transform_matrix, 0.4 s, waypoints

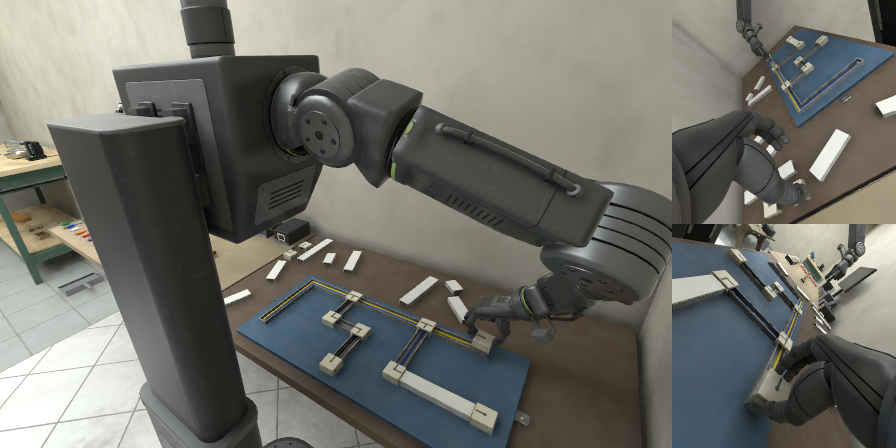R 337 -359 47, 10 12 -99, 2 99 12, 31, tips 13 14 104, 20 57 105, 5 58 105, -9 36 47, -18 35 43. L 361 319 139, 0 0 -100, -9 100 0, 50, tips 13 -8 105, 20 -71 105, 5 -70 105, -9 -34 56, -18 -33 50. Base. Camera -282 -465 580, 72 56 -42, 60 -80 -5
right matrix: -0.995 0.019 0.100 0.337 0.031 0.993 0.117 -0.359 -0.097 0.120 -0.988 0.047; gripper: 0.031; thumb: 0.013 0.014 0.104; index: 0.020 0.057 0.105; middle: 0.005 0.058 0.105; ring: -0.009 0.036 0.047; little: -0.018 0.035 0.043
left matrix: -0.996 -0.086 -0.001 0.361 -0.086 0.996 -0.004 0.319 0.001 -0.004 -1.000 0.139; gripper: 0.050; thumb: 0.013 -0.008 0.105; index: 0.020 -0.071 0.105; middle: 0.005 -0.070 0.105; ring: -0.009 -0.034 0.056; little: -0.018 -0.033 0.050
base: 0.000 0.000 0.000

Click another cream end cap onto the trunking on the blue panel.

right matrix: -0.995 -0.012 0.101 0.335 0.000 0.993 0.115 -0.365 -0.102 0.115 -0.988 0.044; gripper: 0.016; thumb: 0.014 0.038 0.098; index: 0.018 0.045 0.102; middle: 0.005 0.047 0.101; ring: -0.009 0.036 0.046
left matrix: -0.996 -0.086 0.000 0.361 -0.086 0.996 -0.004 0.319 0.001 -0.004 -1.000 0.139; gripper: 0.051; thumb: 0.012 -0.008 0.104; middle: 0.005 -0.071 0.105; ring: -0.009 -0.034 0.055; little: -0.017 -0.033 0.050
